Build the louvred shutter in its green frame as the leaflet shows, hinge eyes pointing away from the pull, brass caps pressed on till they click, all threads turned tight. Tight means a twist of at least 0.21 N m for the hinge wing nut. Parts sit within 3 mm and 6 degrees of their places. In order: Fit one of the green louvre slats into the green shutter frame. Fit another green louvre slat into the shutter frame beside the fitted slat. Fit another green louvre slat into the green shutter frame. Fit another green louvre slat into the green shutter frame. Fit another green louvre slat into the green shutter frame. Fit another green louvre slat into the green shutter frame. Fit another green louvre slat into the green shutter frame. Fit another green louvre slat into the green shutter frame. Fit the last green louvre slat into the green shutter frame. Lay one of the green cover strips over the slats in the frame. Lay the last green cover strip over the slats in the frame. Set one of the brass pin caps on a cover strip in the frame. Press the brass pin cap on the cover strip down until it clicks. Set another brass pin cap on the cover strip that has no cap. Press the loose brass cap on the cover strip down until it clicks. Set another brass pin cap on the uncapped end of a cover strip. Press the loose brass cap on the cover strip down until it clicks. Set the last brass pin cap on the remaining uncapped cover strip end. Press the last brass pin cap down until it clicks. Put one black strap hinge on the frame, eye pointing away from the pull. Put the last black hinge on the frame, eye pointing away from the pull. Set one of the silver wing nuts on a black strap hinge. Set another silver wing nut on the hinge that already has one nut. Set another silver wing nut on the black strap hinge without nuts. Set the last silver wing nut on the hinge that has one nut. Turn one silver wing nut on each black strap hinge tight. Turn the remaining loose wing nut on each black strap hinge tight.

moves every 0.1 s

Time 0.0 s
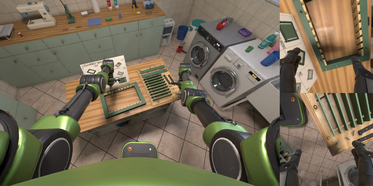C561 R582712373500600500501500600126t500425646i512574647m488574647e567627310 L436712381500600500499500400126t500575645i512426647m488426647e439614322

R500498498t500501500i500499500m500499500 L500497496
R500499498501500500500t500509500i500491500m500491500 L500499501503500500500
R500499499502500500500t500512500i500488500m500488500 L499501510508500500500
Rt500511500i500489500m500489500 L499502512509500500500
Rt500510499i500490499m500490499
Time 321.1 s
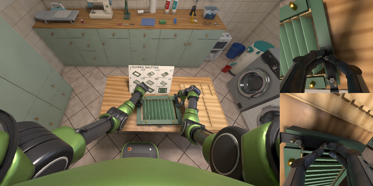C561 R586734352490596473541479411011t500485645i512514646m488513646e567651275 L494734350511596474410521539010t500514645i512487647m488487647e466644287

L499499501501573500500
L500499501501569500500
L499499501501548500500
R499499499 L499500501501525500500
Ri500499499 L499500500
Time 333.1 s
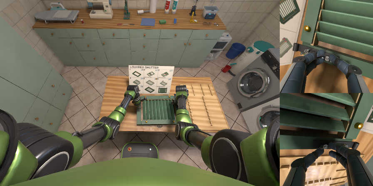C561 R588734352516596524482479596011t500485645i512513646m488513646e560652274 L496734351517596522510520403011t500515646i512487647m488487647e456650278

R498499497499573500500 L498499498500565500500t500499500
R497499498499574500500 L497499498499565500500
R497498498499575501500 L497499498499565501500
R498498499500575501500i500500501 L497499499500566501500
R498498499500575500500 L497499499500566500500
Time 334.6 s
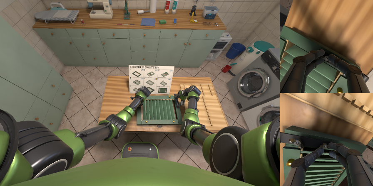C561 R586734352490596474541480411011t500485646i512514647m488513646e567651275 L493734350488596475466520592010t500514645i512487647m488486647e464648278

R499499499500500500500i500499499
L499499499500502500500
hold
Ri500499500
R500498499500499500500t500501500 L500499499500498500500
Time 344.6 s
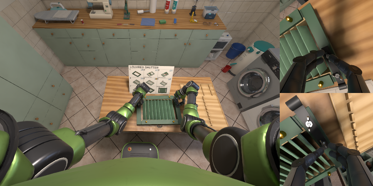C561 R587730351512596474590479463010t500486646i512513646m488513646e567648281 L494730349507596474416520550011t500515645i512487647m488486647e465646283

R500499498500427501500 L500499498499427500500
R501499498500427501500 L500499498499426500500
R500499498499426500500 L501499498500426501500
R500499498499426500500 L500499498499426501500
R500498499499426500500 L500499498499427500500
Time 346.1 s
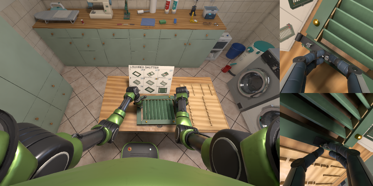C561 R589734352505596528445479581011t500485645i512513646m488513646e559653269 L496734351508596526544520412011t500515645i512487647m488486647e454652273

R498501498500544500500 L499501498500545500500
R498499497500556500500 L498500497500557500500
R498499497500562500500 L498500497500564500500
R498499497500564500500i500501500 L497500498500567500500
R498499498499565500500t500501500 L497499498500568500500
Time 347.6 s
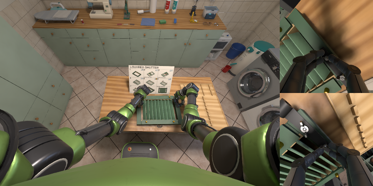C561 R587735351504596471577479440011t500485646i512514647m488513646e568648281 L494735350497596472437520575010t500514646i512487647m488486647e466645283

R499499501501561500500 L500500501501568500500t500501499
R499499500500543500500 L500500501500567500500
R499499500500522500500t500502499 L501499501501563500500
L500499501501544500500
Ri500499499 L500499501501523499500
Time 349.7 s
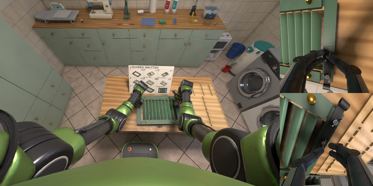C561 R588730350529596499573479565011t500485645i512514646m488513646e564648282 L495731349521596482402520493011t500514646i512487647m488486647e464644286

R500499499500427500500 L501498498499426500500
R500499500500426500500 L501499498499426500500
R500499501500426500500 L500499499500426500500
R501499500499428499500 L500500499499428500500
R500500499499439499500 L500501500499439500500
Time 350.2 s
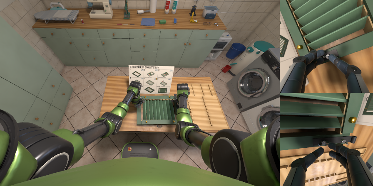C561 R589730352514596525476479595011t500485645i512514646m488513646e560652272 L496730349525596511463520409011t500514646i512487647m488486647e458648282

R500503499499452499500 L500503499499454500500
R499508500500471499500 L500508499500473500500
R499513500500489500500 L499513499
R499511499500510500500 L499511500
R499506498500528500500
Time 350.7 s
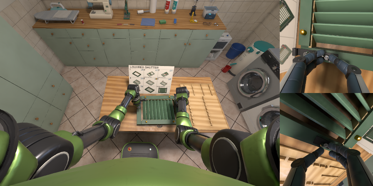C561 R589734352504596528441480578011t500485645i512514646m488513646e559653269 L496734350519596520504520402011t500514646i512487647m488486647e456650279

R498501498501547500500 L499501500500500500500
R498499497500561500500 L499500499
R498499497500570500500
R498499497499573500500i500500501
R498499498499574500500
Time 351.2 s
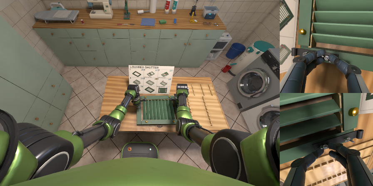C561 R588735351524596516522479595011t500485646i512513646m488513646e561650279 L496735350518596520504520402011t500514646i512487647m488486647e456649279

R498498498499574500500i500501501
R498499499500574500500t500501500
R498499499500574501500
R498499499500575501500
R498499500500571501500
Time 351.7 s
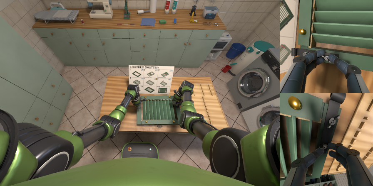C561 R588735350525596485595479523011t500485646i512513647m488513646e567646286 L496735350519596520504520402011t500514646i512487647m488486647e456649279

R498499500500550500500
R499499499501526500500
Rt500502499
Ri500501500
hold
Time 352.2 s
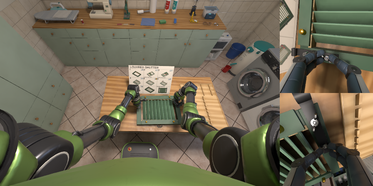C561 R587735350515596476596480479011t500485646i512513647m488513646e568646284 L496735350518596520504520402011t500514646i512487647m488486647e456649279

hold
R500495498500491500500i500501500
R500491498500481500500
R500487498501465500500
R500487498501453500500
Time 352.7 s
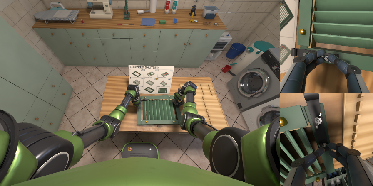C561 R587733350518596479598480493010t500486645i512514647m488513646e567647283 L496735350518596520504520402011t500514646i512487647m488486647e456649279

R500490498500440500500t500499500
R501495498499433500500i500499500
R501498498499428500500
R501499499499427500500
R500499500500426500500
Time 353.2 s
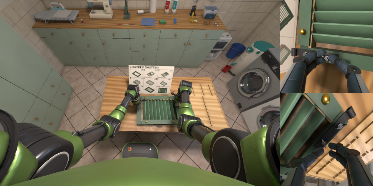C561 R589730351527596506555479581010t500486645i512514647m488513646e563648281 L496735350518596520504520402011t500514646i512487647m488486647e456649279

R500499500500426500500
R500499500500426499500
R501499500499426499500
R500499500499426499500
R500499501500426499500 L500499499
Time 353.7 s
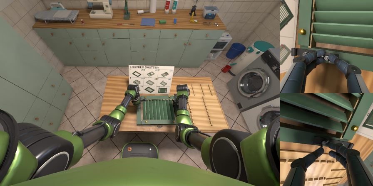C561 R589730352510596527461479590010t500485645i512513647m488513646e559653269 L496735350518596520504520402011t500514646i512487647m488486647e456649279

R499499500500426499500
R499499500500428499500
R499500499500440499500
R499503500500455499500
R499508499501474499500
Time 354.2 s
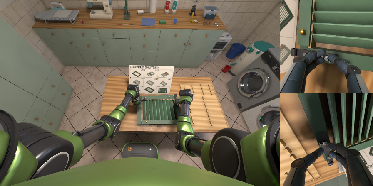C561 R588731353481596521402479508010t500485645i512513647m488513646e558655261 L496735350518596520504520402011t500514646i512487647m488486647e456649279

R499513499
R499511499500496500500
R499506499500499500500
hold
hold
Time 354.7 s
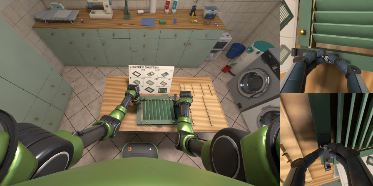C561 R588735353479596519402480497010t500485645i512513647m488513646e559655261 L496735350518596520504520402011t500514646i512487647m488486647e456649279

hold
hold
R500498499500508500500 L499499499500508499500
R500498499501516500500 L498499499500516499500
R500499499501522500500 L498499499500522499500
R499499499500523500500 L498499499500523500500
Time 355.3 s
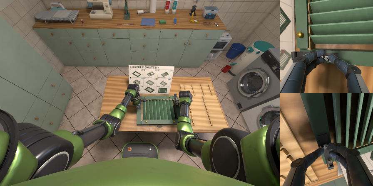C561 R588734353482596522402480508010t500485645i512513647m488513646e558655261 L496735350521596518493520402011t500514646i512487647m488486647e457649281

R499499499500523500500 L499499499500524500500
R499499498500524500500t500500501 L499499498500524500500t500500499
R500499498500524500500 L498499499500524500500
R500499498500524500500 L498499499500523500500
R499499498499523500500 L498499499500523500500
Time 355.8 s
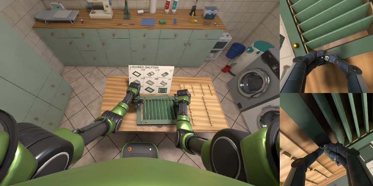C561 R588734353490596527411479541011t500485646i512513647m488513646e558655264 L495735350527596509459520411011t500515645i512487647m488486647e459646285

R499499498499523500500 L498499499501524500500
R499499498500524500500 L498499499501524500500
R499499498500524500500t500501499 L498499499500524500500
R499499498500524500500i500500499 L498499499500524500500
R499499498500524500500 L498499499500524500500t500499500
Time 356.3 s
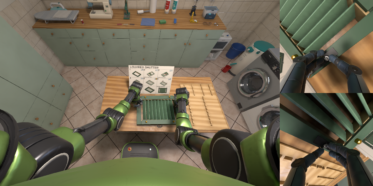C561 R588734352500596528432480570011t500485646i512514647m488513646e558654267 L495735349529596499430520431011t500515645i512487647m488486647e461644288

R499499499500524500500 L498499499500523500500
R499499498500523500500 L498499499500523501500
R499499499500523500500 L498499499501524501500
R499499499500523500500 L499499500501524500500m500501500
R499499499500524500500 L499499500500524500500m500502499
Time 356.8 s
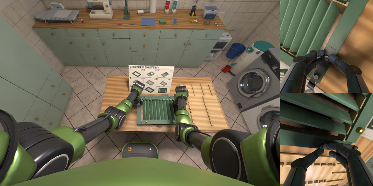C561 R588735352510596526460480589011t500485645i512514646m488513646e559652272 L495735349526596489410520460011t500515645i512487647m488486647e464643289

R499499498500524500500 L498499500500524500500
R499499498500524500500i500500501 L498499500500524500500
R499499499500524500500 L498499500501524500500
R499499499500524500500 L499499500501524500500
R499499499500523500500 L499499500501523500500
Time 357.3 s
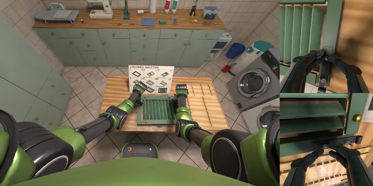C561 R588734351519596521494480598011t500485645i512513646m488513646e560651276 L494735349521596481402520494011t500515646i512487647m488486647e465642289

R499499499500519500500t500501500i500500501 L499499500500518500500
R499499499500514500500 L499499500500514500500
R500499499500511500500 L499499499500510500500m500503500
R500499498500509500500 L499499499500509500500
R500500498500509500500t500502499 L499499499500508500500
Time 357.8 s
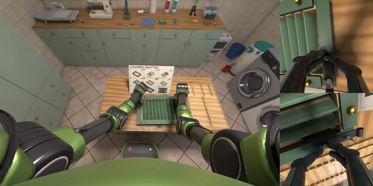C561 R588734351524596516518480596011t500484646i512513647m488513646e561649279 L494735349516596476404520518012t500515646i512487647m488486647e466642289

R500500498500508500500i500501500 L499499499500509500500m500503499
R500500499500509500500 L499499499501509500500
R500500499500509500500t500503499 L499499499501509500500t500498499
R500499499500509500500 L499500499500508500500
R500499499500509500500 L499499499500509500500m500504499
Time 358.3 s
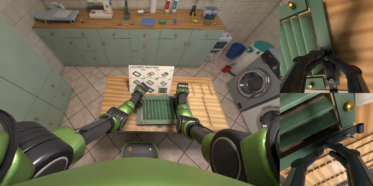C561 R588734351525596513530480593011t500485646i512513646m488513646e562649280 L494735349513596475406520529012t500516646i512487647m488486647e466643288

R500499499500509500500 L499499499500509500500
R500499499500509500500 L499499499500509500500t500497499
R499499499500499500500 L499499499500499500500m500504498
hold
hold
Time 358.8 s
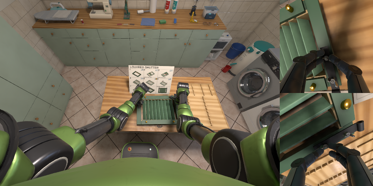C561 R588734351525596511534480592011t500485646i512513646m488513646e562649281 L494735349511596474408520534012t500515646i512487647m488486647e466643288

Lt500497499m500505498
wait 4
Lm500506498
hold
hold
L499499499501508499500
L499499499501516499500t500497500
L499499499501522499500
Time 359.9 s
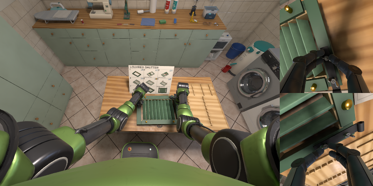C561 R588734351525596512533480592011t500485646i512514647m488513646e562649281 L494735349511596474409520536011t500515645i512487647m488486647e466644287

L499499499500524499500m500506498
L499499499500525500500t500497499
L499499499500524500500
L499499499500520500500
L499499499500515499500t500496498m500507498
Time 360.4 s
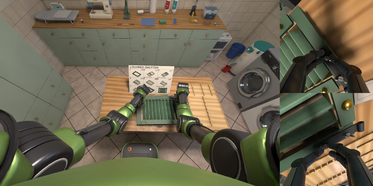C561 R588734351525596512533480592011t500485646i512514647m488513646e562649281 L493735350501596472427520566012t500515646i512487647m488486647e466645283

R499499499500500500500 L499499499500498500500
hold
Ri500499500 L499499499500495500500
Lm500506498
hold
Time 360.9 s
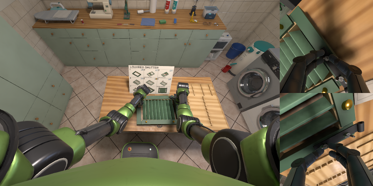C561 R588734351525596512532480593011t500485646i512514647m488513646e562649281 L494735350502596472426520564011t500515646i512487647m488487647e466645284

hold
hold
R499498499500496500500 L499499499500496500500
R500497499500490500500 L499498498500490500500m500505498
R500491499500483500500t500502499 L499493498500481500500
R500483499501478499500 L499486498500475500500
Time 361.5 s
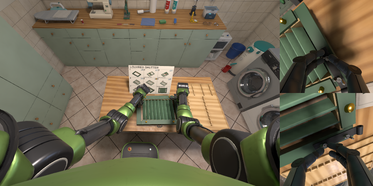C561 R588733351523596515520480596009t500487645i512513647m488513646e561649279 L494734349506596472417520552008t500513645i512487647m488489646e466645284

R499471498505481498500 L499472499500478500500t500497499
R499464497509486498500t500499500 L499462498500486500500t500499500m500499500
R499464497510492498500t500498501 L499462498500493500500t500502501m500496501
R499472497509496498500 L499470498t500503501
R499484499506498498500 L499482499m500497501
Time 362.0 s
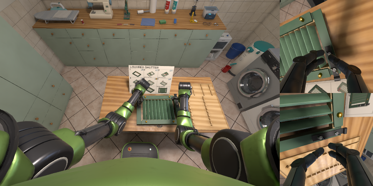C561 R588720351522593529503470595010t500486645i512513647m488513646e559654268 L494721349511596474409520537008t500513645i512487647m488489646e464647282

R499493499 Lm500498501
hold
hold
hold
R499500499
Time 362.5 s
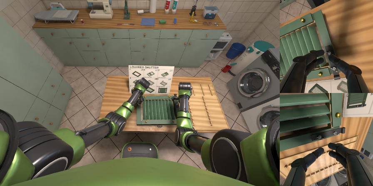C561 R588719351522592531502467595010t500485646i512513647m488513646e558654265 L494719349511596474409520537010t500514645i512487647m488487646e464647282

R499504499e500505502 L499504498e500505501
R499512499e500513502 L499512499e500513501
R499520499e500521502 L499520499e500520501
R499521499e500522501 L499522500e501522501
R500516500e500518501 L500517500e501517501
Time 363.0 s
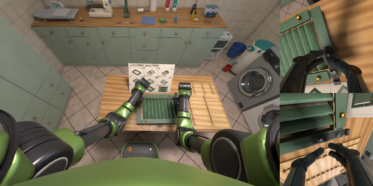C561 R588719351522592531502467595010t500485646i512513647m488513646e558653266 L494719349511596474409520537010t500514645i512487647m488487647e464646282

R500508499
hold
hold
hold
hold
